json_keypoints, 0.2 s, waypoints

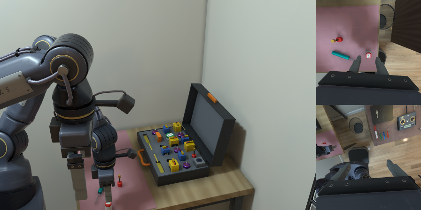R 366 -254 1255, 0 0 -100, 0 -100 0, 110. L 384 95 876, 1 0 -100, 6 -100 0, 43. Base. Camera 444 -771 1669, 10 87 -47, 99 -12 0
{"right": {"points": [366.1, -254.4, 1374.8, 365.8, -189.3, 1254.9, 365.8, -319.3, 1254.7]}, "left": {"points": [382.8, 94.8, 995.9, 385.8, 63.5, 875.9, 382.3, 126.6, 876.0]}, "base": [0.0, 0.0, 0.000]}

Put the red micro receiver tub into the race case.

{"right": {"points": [366.0, -254.3, 1374.8, 365.9, -189.2, 1254.9, 365.9, -319.2, 1254.7]}, "left": {"points": [380.3, 94.0, 981.3, 382.6, 61.8, 861.5, 379.3, 125.0, 861.1]}}
